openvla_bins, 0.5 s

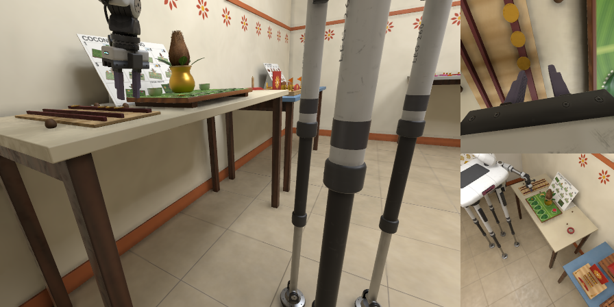R -293 -171 632, -15 89 43, 51 -30 81, 40. Base. Camera 866, -5 -94 -33

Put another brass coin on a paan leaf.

115 138 122 130 128 130 92 128 128 128
